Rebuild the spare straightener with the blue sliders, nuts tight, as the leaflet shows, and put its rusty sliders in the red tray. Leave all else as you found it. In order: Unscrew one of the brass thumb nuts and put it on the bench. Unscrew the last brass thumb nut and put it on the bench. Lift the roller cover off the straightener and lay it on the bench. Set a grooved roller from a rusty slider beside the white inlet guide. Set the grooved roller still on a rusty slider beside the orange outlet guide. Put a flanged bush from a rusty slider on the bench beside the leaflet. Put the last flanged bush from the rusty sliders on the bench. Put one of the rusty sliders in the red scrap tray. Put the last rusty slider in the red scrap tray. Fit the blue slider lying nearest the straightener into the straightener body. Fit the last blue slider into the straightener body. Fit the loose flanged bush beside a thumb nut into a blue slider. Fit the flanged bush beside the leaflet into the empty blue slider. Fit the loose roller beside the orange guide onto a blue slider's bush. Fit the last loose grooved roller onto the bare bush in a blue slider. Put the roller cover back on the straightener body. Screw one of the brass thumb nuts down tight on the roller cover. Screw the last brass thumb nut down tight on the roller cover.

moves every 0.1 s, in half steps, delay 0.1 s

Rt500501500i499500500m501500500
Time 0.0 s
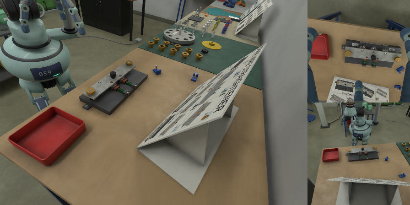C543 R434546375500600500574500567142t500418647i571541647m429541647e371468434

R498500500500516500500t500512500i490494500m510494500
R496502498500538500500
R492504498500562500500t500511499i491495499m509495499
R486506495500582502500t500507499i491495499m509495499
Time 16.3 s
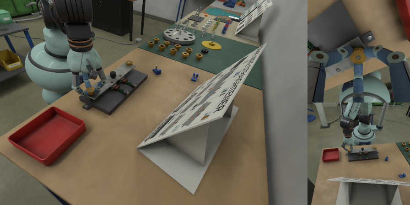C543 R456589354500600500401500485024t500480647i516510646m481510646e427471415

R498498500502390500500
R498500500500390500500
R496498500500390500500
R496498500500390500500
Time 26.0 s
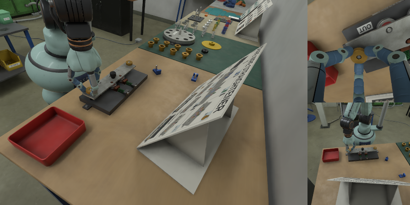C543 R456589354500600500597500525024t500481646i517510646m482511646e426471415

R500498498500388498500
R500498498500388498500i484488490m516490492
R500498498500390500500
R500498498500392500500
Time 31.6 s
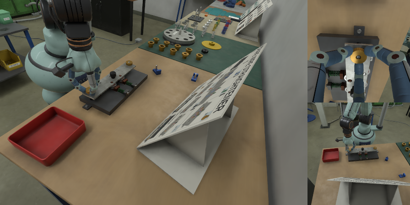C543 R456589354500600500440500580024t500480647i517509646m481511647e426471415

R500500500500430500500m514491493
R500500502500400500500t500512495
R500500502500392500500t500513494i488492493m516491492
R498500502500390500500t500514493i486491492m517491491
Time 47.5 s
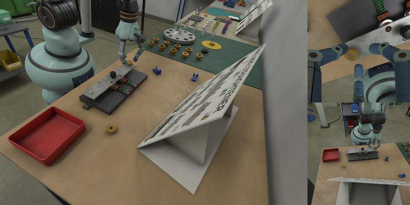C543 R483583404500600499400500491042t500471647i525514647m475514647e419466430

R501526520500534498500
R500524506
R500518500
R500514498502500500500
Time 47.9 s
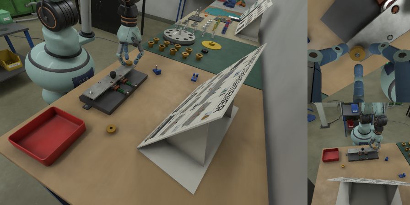C543 R483588408500600499401500513042t500471647i525514647m475514647e421467430

R500508500
hold
R500500500
hold
Rt500506500i496498500m504498500
hold
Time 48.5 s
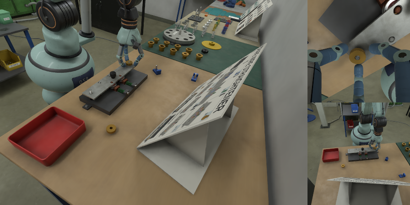C543 R483589408500600500401500513042t500471647i525514647m475514647e423467429

Rt500506500i496498500m504498500
Rt500506500i496498500m504498500
Rt500506500i496498500m504498500
Rt500501500i496498500m504497500
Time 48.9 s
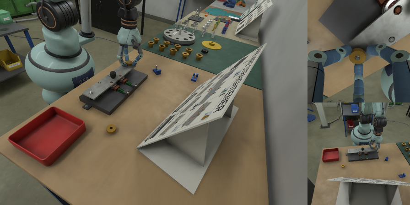C543 R483589408500600500401500513031t500478647i521512647m479512647e423467429

Rt500500499i496498500m500500499
Ri496497500m500500499
Ri496497500
Ri495497500
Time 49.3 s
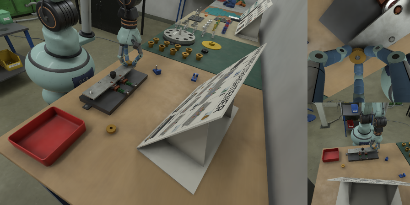C543 R483589408500600500401500513027t500478647i516509647m479512647e423467429

Rt500507497i493496496m508495497
Rt500513494i486492491m516491492
R500500500500492500500t500514494i486492491m516491492
R500500500500454500500
R500498500500412500500t500512495m515492493
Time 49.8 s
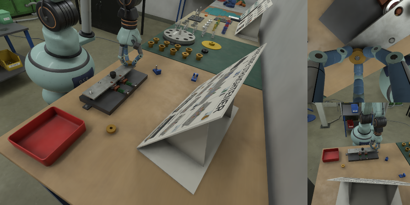C543 R483590408500600500400500506024t500479646i514509646m480511646e423467429

R500498500500392500500
R498498502500390500500t500514494i485491491m517491492
R498498502500392500500t500516493i483490489m519490490
R498498500500390500500t500518491i480489487m520489489
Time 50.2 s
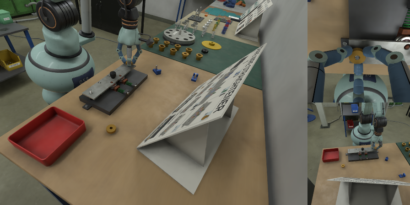C543 R484589408500600500425500433023t500479646i515508646m481510646e423467429

R496498500500388502500
R496498500500388502500t500518492
R496498500502390500500m518490490
R494498500502388500500
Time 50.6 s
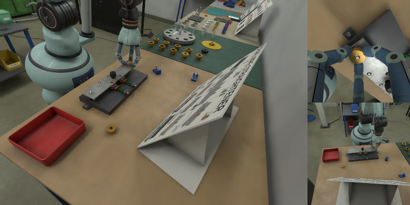C543 R484589408500600500500500400023t500479646i515508646m482510646e423467429

R494498498500390502500
R494498498500390502500
R496498496500390500500
R496498496500390500500i477490487m516488491
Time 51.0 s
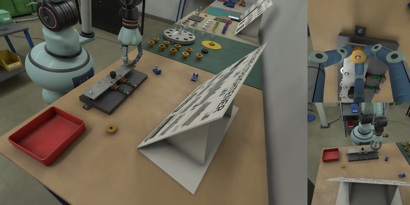C543 R484589408500600500574500433023t500480646i517507646m484511645e423467429

R496498496500390500500
R496498494500390500500m515487491
R498498494500390500500
R498498494500390500500
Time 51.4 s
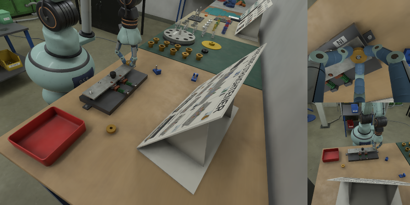C543 R484589409500600500599500511023t500481646i517509647m483512646e423467429

R500498494500390500500i477489486m516486490
R500498494498390500500
R500498494498390500500
R502498494500388500500
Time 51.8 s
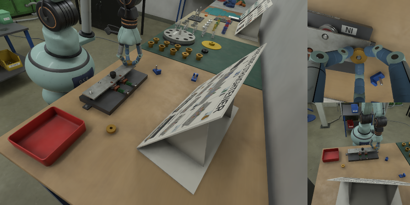C543 R483589408500600500559500581023t500481646i516510646m482512646e422467429

R502498496500390500500t500515493i477487486m517485489
R502498496500390500500
R504498496500390500500
R504498498500392500500
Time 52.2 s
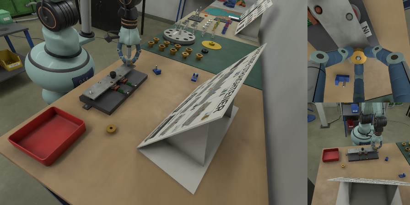C543 R483589408500600500479500598023t500481646i515510646m481511646e423467429

R504498498500390500500
R504498498500398498500i479487486m520487488
R502498500500434498500
hold
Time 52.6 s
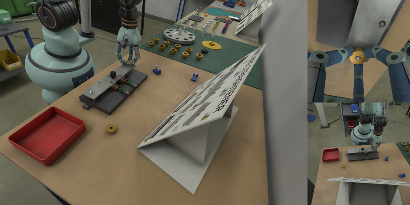C543 R483589408500600500417500556023t500481646i514510646m481511646e423467429

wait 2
Rt500508496i489493494m511493495
R502500500500502500500t500501500i499500500m501500500
R502500500500504500500t500498500i502501500m498501500
R502498500500510500500t500496500i503502500m496502500
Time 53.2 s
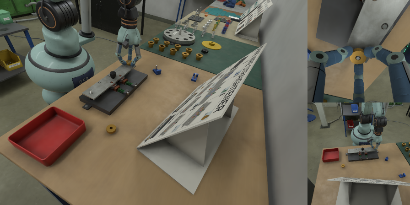C543 R483589408500600500415500553025t500480647i516510647m480512647e423467429

R502500500500548500500t500494500i506503500m495502500
R500500500500588500500i507503500
R500500500500608500500i505502500m499500500
R500500502500610500500m501499500
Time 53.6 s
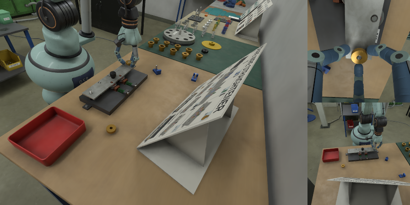C543 R484589408500600500447500585037t500474647i522513647m475514647e423467429

R500500502500610500500
R500500500500610500500
R500500500500610502500
R500500500500608502500
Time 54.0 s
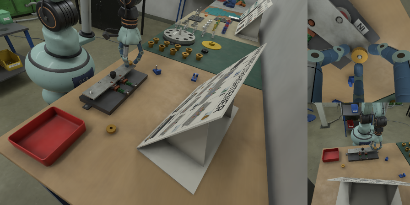C543 R484589408500600500528500596037t500474647i523514647m477513647e422467429

R500500500498608500500
R500500500498610500500
R500500500500610500500
R500500498500610500500
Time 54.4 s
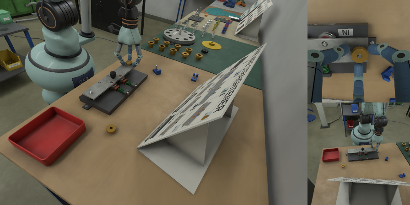C543 R484589408500600499590500544037t500474647i523514647m477513647e423467429

R500500500500610500500
R500500500500608500500
R500500500500610500500
R500500500498610500500
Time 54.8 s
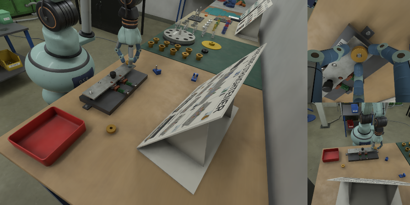C543 R484589408500600500593500463037t500474647i523514647m477513647e423467429

R500500500498608500500
R500500500500608498500
R500500500500610498500
R500500500500610500500
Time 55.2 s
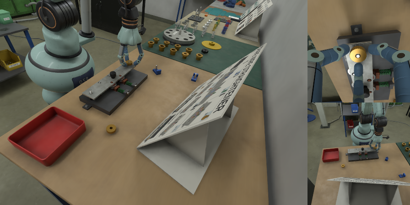C543 R484589408500600500535500406037t500474647i523514647m477513647e423467429

R500500500500608500500
R500500500498608500500
R500500500498612500500
R500500500500610500500
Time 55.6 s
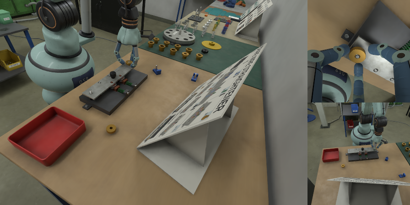C543 R484589408500600499454500411037t500474647i523514647m477513647e423467429

R500500500500608500500
R500500500500610500500
R500500500500608500500
R500500500498602500500
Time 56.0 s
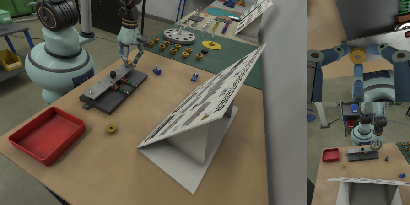C543 R484589408500600500403500475037t500474647i523514647m477513647e423467429

R500500500498564500500
hold
hold
hold
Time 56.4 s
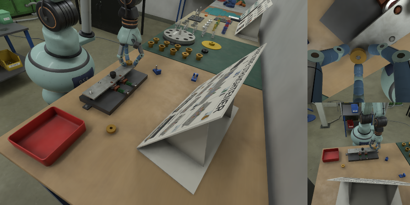C543 R484589408500600499401500513037t500474647i523514647m477513647e423467429

Rt500505500i496497500m504498500
hold
Rt500505500i496497500m505498500
Rt500505500i495497500m505498500
Rt500505500m500500499
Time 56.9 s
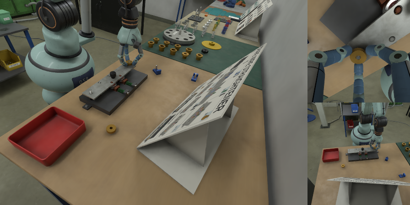C543 R484589408500600499401500513029t500478647i519511647m480512647e423467429

Rt500500499i495497500
Rt500502499i499499499m503498499
Rt500507497i493496496m510494496
Rt500512495i488493493m516491494
Rt500512495
R500500500502476500500
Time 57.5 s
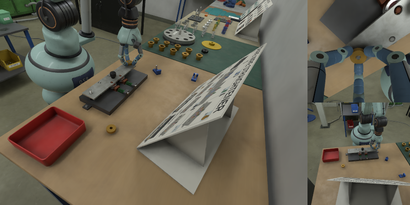C543 R484589408500600499401500513024t500480647i516509646m481511647e423467429

R500500500502432500500i488493494
R498500500502402500500t500512495m514492493
R498500500500392500500i487492493m516491492
R498500500500390500500t500514494i485491492m517491491
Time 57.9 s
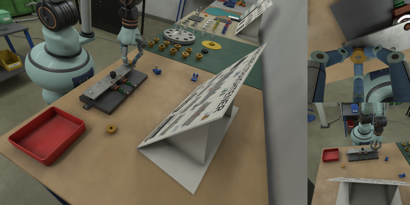C543 R484589408500600500405500469024t500480647i516509646m481510647e423467429

R498500500500388500500t500516493i484491491m519490490
R498500500502388500500
R496500500502390500500m518491491
R496500500500390500500i483491491
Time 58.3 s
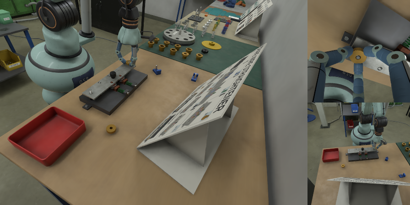C543 R484589408500600500459500409023t500480647i516509646m482510646e423467429

R496500498500390500500
R496500498502388500500
R498500498502390500500
R498500498500390500500
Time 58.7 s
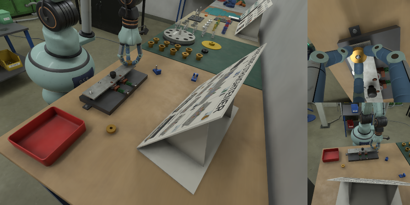C543 R484589408500600501541501409023t500480647i517508646m483510646e423467429

R498500498500390500500
R498500496500390500500
R498500496500388500500i482491490m516489491
R498500496500388498500
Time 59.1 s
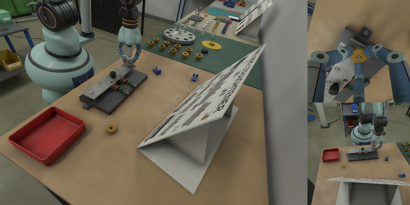C543 R484589409500600500595500469023t500481647i517509646m483511646e423467429

R500500496500390498500
R500500498500390500500
R500500498500390500500
R500502498500390500500
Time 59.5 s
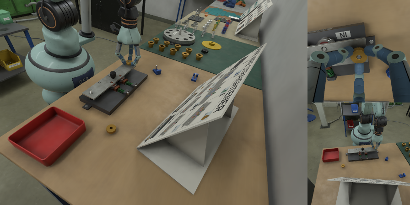C543 R483589408500600500586500550023t500481647i517509646m482511646e422467429

R502502498500390500500
R502500498500390500500
R502500498500390500500
R502502500500390500500
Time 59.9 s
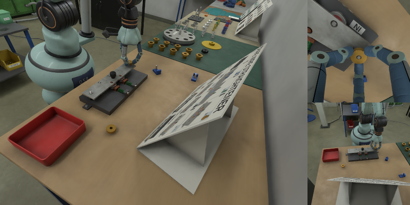C543 R483589408500600500521500598023t500481647i516509646m482511646e422467429

R502502500502388498500
R500500500502390498500
R500500500500390500500
R500502502500416500500
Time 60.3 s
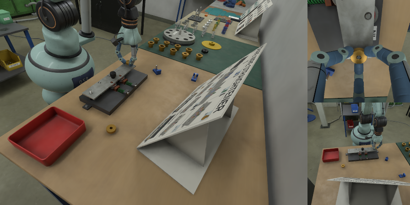C543 R483589408500600501441500581023t500481647i516509646m482511646e422467429

R500502502500460500500
hold
hold
Rt500511495i487492493m513491494
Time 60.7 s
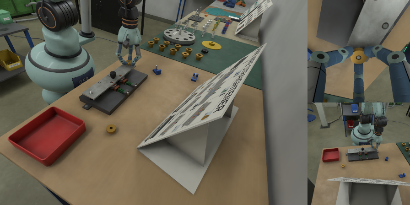C543 R484589408500600500415500552023t500481647i516509646m482510646e423467429

R500502502500502500500t500504498i495497498m505497498
Rt500499500i501501500m499501500
R500502502500510500500t500497500i503502500m497502500
R500502502500550500500t500495500i504503500m496502500
R500500500500590500500t500494500i505503500m495503500
R500500500500608500500m498501500
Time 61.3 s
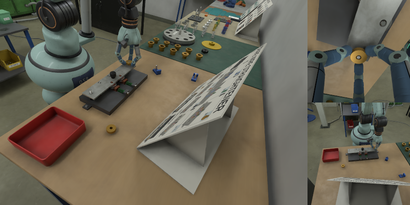C543 R484589408500600500424500565030t500477647i519511646m479512647e423467429

R500500500500608500500t500498500
R500500500500608502500
R500500500500608502500
R500500500500610500500
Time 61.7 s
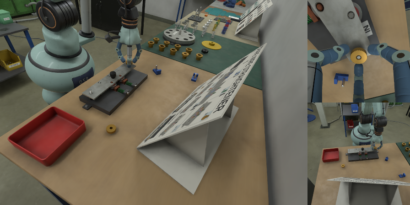C543 R484589408500600500496500600037t500473647i523513646m477513647e423467429

R500500500498610500500
R500500500500610500500
R500500500500612500500
R500500500500610502500
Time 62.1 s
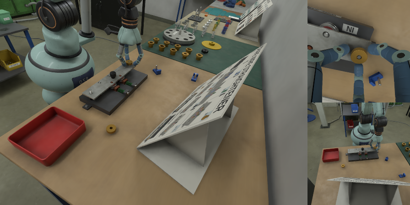C543 R484589408500600500572500570037t500473647i523513646m477513647e422467429

R500500500500610502500
R500500500500610500500
R500500500498608500500
R500500500498610500500
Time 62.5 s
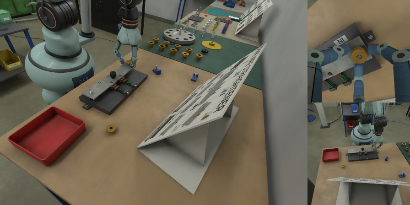C543 R484589408500600500600500493037t500473647i523513646m477513647e423467429

R500500500500608500500
R500500500500608500500
R500500500500610500500
R500500500500610500500
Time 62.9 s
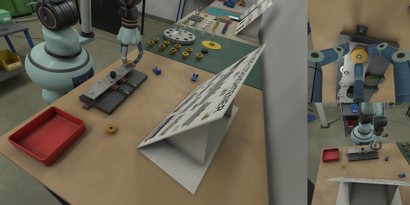C543 R484589408500600500562500422037t500473647i523513646m477513647e423467429

R500500500500610500500
R500500500500608500500
R500500500498608500500
R500500500498610502500
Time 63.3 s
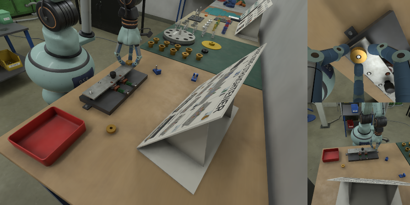C543 R484589408500600501483501401037t500473647i523513646m477513647e423467429

R500500500500608500500
R500500500500608500500
R500500500500608500500
R500500500500610500500
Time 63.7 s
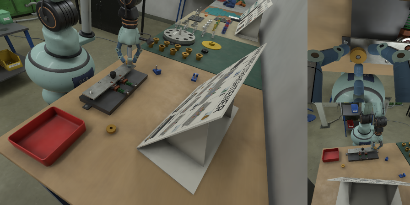C543 R484589408500600500416500446037t500473647i523513646m477513647e423467429

R500500500500604502500
R500500500498564502500
R500500500498520500500
hold
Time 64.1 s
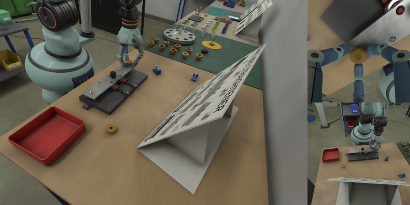C543 R484589408500600500401500512037t500473647i523513646m477513647e423467429

R500500500500500500500
R500500500
Rt500506500i496498500m504498500
hold
Rt500506500i496498500m504498500
